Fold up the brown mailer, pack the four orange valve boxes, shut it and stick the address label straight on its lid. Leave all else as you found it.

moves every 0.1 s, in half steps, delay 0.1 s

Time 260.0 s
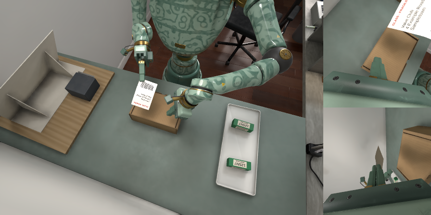C564 R474647347501528404501596528000e459679452 L496668321450587501501500600000e591619347

R540548513e517504542
Re504502515
hold
R498500499
R500504497
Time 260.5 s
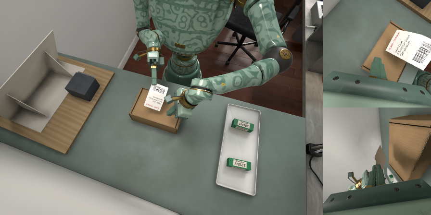C564 R483657349501527404501596527000e464680461 L496668321450587501501500600000e592619347

R499532484499500502500
R496562470
R497570476
R499560492e490500515 L493502503
R500546503 L471518514
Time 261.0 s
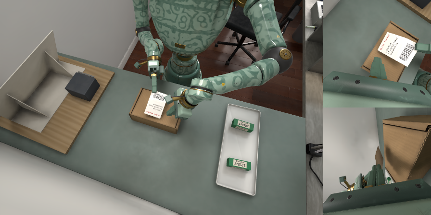C564 R482668345500527404500596527000e462680462 L496668321450587501501500600000e592619347

R500534507 L446534521
R499530509 L445544520
R500528507 L458546517
R502518504 L479542509
L491536506
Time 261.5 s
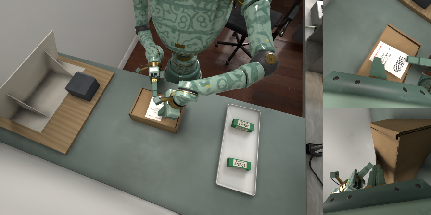C564 R482678346500527404501596527000e462680466 L486676325451587501501500600000e582624347

L499528502
L499522502
L500512500
hold
hold
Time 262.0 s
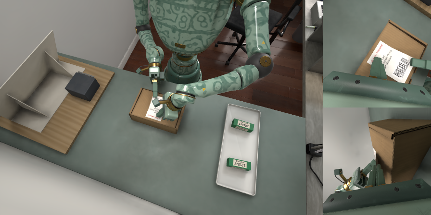C564 R482679346500527404500596527000e462680466 L484682325450586501501500600000e580627348

R499498502500498500510
hold
hold
R499500502
hold
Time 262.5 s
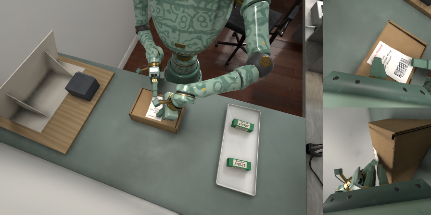C564 R483678346501527404500596527010e461680466 L484682325450586501501500600000e581627348

hold
R496498509
R491492526
R479486539
R469484544e467494540
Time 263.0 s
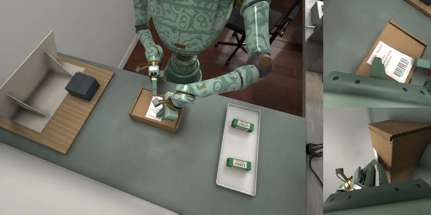C564 R482678349501527404500596527010e461680469 L484682325450586501501500600000e581627348

R451478541500500500534e449488540
R430474536e433482536
R413472529e418476530 L500504500
R408476518e409470521 L500488500
R404476511e408462516 L489480505
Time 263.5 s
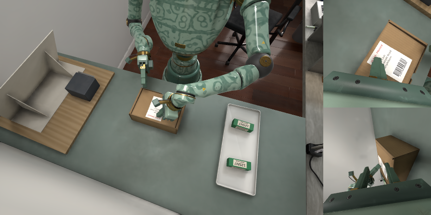C564 R467672360501527404500596527044e446676479 L484682325450587500501500600000e581627348

R404476508e411454515 L470484511
R425482506e434462510 L468506514
R460490501e468480504 L481526509
Re494496501 L497518500
L503488500
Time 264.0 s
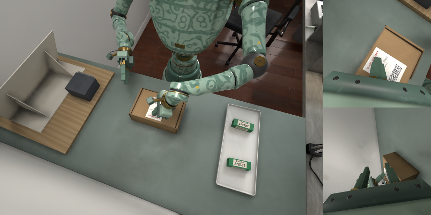C564 R446667361501527404501596527044e426667482 L479682327450587501501500600000e576627348

L489480505
L466486513
L462506515
L480524508
hold
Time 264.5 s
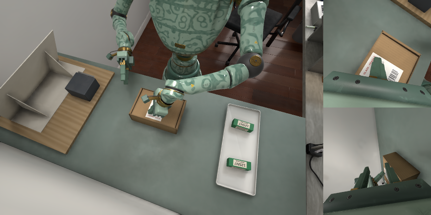C564 R446667361501527404500596527044e427667482 L474680329450587501501500600000e571626349

L502488501
L509480519
L520486551
L523508561
L513526534
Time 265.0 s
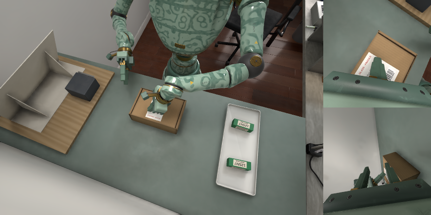C564 R446667361501527404500596527044e427667482 L475679334450587500501500600000e574626348

L503518510
L500488500
L512480496
L534484487
L538506488
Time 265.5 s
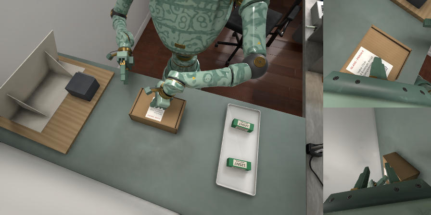C564 R446667361501527404500596527044e427667482 L477681338450587500501500600000e577627348

L520526492
L504528498
hold
hold
hold
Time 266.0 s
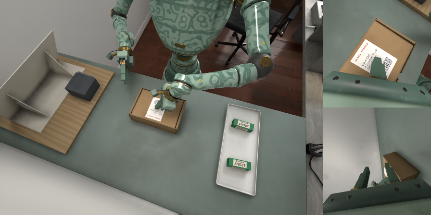C564 R447667361501527404500596527044e427667482 L483682336450586500501500600000e582628349

hold
hold
hold
R500500497
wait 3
L500496503
L504482501
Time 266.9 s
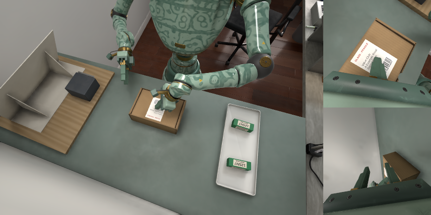C564 R447667361501527404500596527044e427667482 L483682336450586500501500600000e582628349

L521480491
L539494486
L531516490
L512526496
L501504498
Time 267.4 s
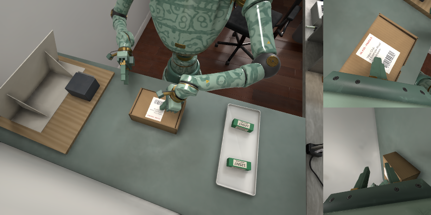C564 R447667361501527404500596527044e427667482 L488682334450587501501500600000e587627349

L503482507
L512480535
L523496561
L519518550
L508528520
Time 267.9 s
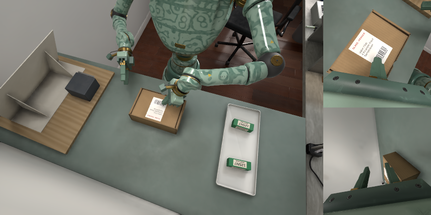C564 R447667361501527404500596527044e427667482 L492680342450587500501500600000e591627349

L499506502
L494480501
L477480508
L461494517
L469516512
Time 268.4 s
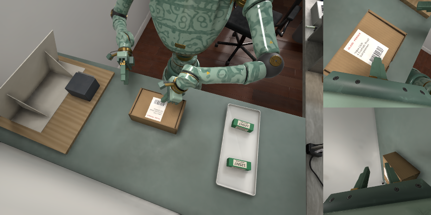C564 R447667361501527404500596527044e427667482 L489680344450587501501500600000e590627349

L487526505
L500504500
L499480502e497482493
L477480508
L460494515
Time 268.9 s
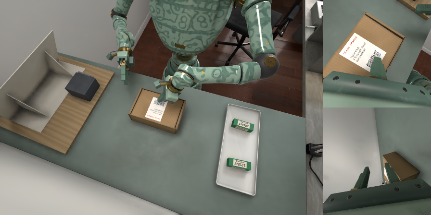C564 R447667361501527404500596527044e427667482 L485680345450587500501500600000e586627349

L469516512
R500500500 L490522503500500500540
L513486495
L532444486
L553430477499500502500
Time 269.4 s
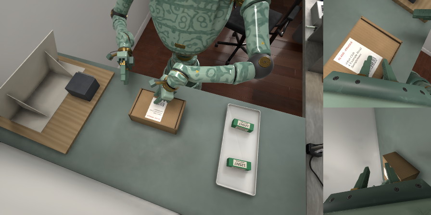C564 R446667361501527404500596527044e427668482 L482679346450587501501500600040e581628348

L575442467
L585450462
L588450459
L587452461
L588452462
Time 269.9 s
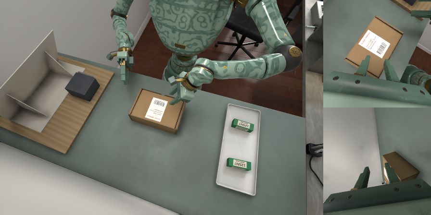C564 R446667361501527404500596527044e427667482 L502664337450587500501500600040e599618348

L588452462
L581454465
L552470478
L520488492
hold
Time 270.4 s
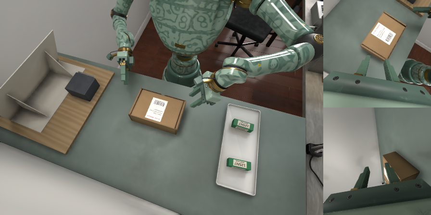C564 R447667361501527404500596527044e427667482 L520655329450586500501500600040e616612353

hold
hold
hold
R502498501
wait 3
R500500503
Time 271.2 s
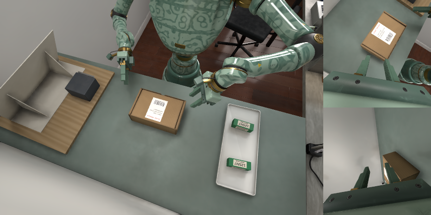C564 R447667361501527404500596527044e427668482 L520654329450587500501500600040e616612353

hold
hold
R500498500
hold
hold
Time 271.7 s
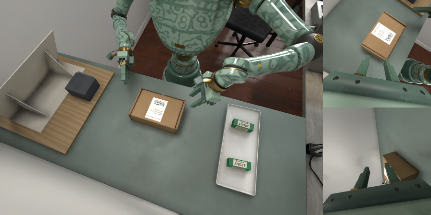C564 R447667361501527404500596527044e427668482 L520654329450587500501500600040e616612353

hold
hold
hold
hold
hold
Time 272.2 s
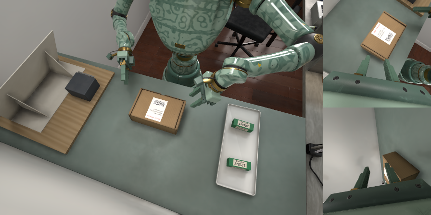C564 R447667361501527404500596527044e427668482 L520654329450587500501500600040e616612353

done
